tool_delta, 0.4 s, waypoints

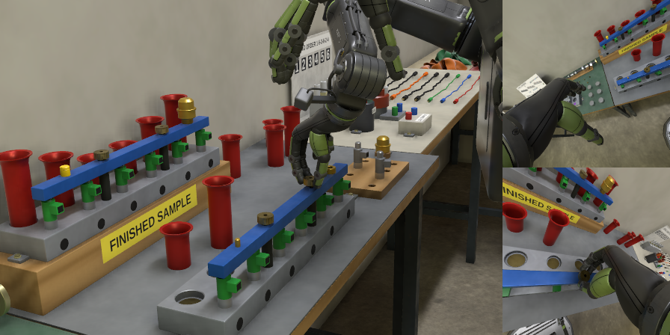R 90 389 1138, -2 100 0, -56 -1 83, 17, tips 15 32 124, 24 64 125, 5 64 125, -10 43 56, -22 41 51. L 88 124 716, 0 100 0, 97 0 -24, 96, tips 15 12 123, 21 -106 124, 4 -106 125, -13 -107 122, -28 -104 102. Base. Camera 519, -1 30 95, 100 4 0

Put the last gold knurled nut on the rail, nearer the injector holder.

R499501500500500502501t500499500i500502500m500502500r500500500l501500500 L501500500 B500500500
